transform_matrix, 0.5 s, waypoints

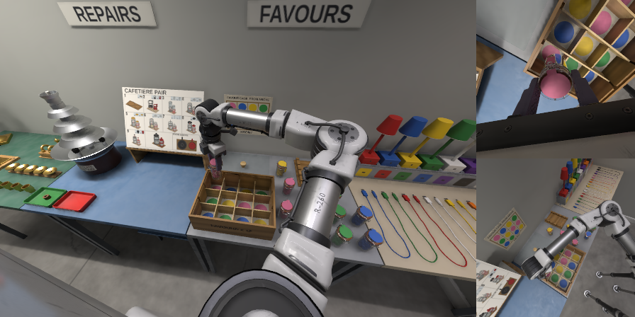R 662 259 964, 0 0 -100, -57 -82 0, 49. Base. Camera 250 26 1413, 70 23 -67, 31 -95 0
matrix: 0.819 -0.574 -0.002 0.662 -0.574 -0.819 -0.002 0.259 0.000 0.003 -1.000 0.964; gripper: 0.049
base: 0.000 0.000 0.000

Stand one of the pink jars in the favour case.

matrix: 0.815 -0.579 0.001 0.667 -0.579 -0.815 -0.001 0.273 0.001 0.000 -1.000 0.961; gripper: 0.039
